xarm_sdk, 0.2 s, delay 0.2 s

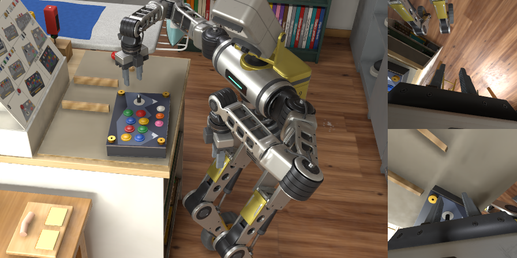R 302 -354 967, 0 0 -100, -97 -22 0, 45. L 279 179 1017, 0 0 -100, 29 96 0, 34. Base. Camera 919 1088 2071, -40 -65 -65, -87 49 4
right.set_servo_cartesian([302.0, -354.0, 966.6, -180.0, 0.2, -77.0])
right.set_gripper_position(349)
left.set_servo_cartesian([278.5, 178.9, 1016.6, -179.9, 0.0, 163.3])
left.set_gripper_position(264)
base.move(0.0, 0.0, 0.0)

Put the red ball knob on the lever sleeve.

right.set_servo_cartesian([281.0, -470.8, 953.8, -179.8, -0.1, -46.5])
left.set_servo_cartesian([278.7, 179.0, 1016.5, -180.0, 0.0, 163.3])
